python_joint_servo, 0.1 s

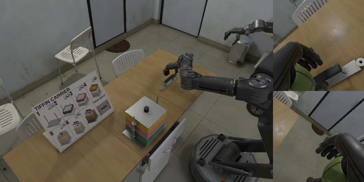R joints 81 96 -75 131 61 -56 45, 423 -372 267, 21 -1 -98, 98 0 21, 55, tips 15 12 124, 21 81 126, 4 82 125, -13 82 121, -28 84 110. L joints 77 20 -95 77 44 -64 75, 608 62 78, -1 0 -100, -100 -7 1, 38, tips 15 -21 124, 21 -73 126, 4 -74 126, -12 -74 121, -28 -76 109. Torso joints 399. Base. Camera -43 1105 1058, 50 -52 -69, -71 -71 1
right.servo_j([1.413, 1.671, -1.307, 2.290, 1.072, -0.974, 0.785])
right.gripper.move(0.055)
right.move_thumb(0.015, 0.012, 0.124)
right.move_index(0.021, 0.081, 0.126)
right.move_middle(0.004, 0.082, 0.125)
right.move_ring(-0.013, 0.082, 0.121)
right.move_little(-0.028, 0.084, 0.110)
left.servo_j([1.348, 0.341, -1.659, 1.341, 0.776, -1.122, 1.302])
left.gripper.move(0.038)
left.move_thumb(0.015, -0.021, 0.124)
left.move_index(0.021, -0.073, 0.126)
left.move_middle(0.004, -0.074, 0.126)
left.move_ring(-0.012, -0.074, 0.121)
left.move_little(-0.028, -0.076, 0.109)
torso.move(0.399)
base.move(0.000, 0.000, 0.000)

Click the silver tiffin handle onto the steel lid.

right.servo_j([1.414, 1.671, -1.305, 2.290, 1.075, -0.976, 0.783])
right.move_middle(0.004, 0.081, 0.125)
left.servo_j([1.317, 0.331, -1.673, 1.313, 0.746, -1.089, 1.316])
left.move_middle(0.004, -0.074, 0.125)
